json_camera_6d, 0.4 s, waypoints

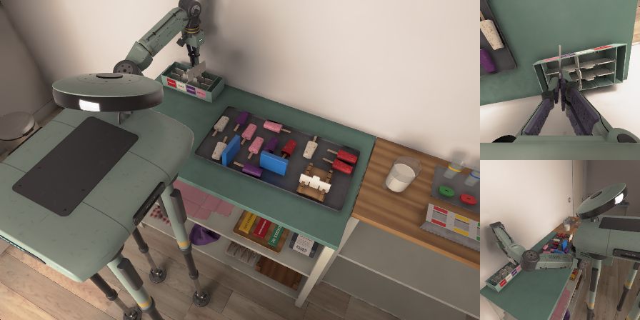R -199 -444 1507, -1 62 79, -78 -50 38, 2. Base. Camera 1124, 2 -61 -79
{"arm": {"position": [-0.199, -0.444, 1.507], "rotation": [-0.630, 0.605, -0.487, -0.776, -0.501, 0.382], "gripper": 0.002}, "base": [0.000, 0.000, 0.000]}

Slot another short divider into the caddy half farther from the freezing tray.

{"arm": {"position": [-0.270, -0.499, 1.559], "rotation": [-0.470, 0.692, -0.547, -0.882, -0.379, 0.278], "gripper": 0.000}, "base": [0.000, 0.000, 0.000]}
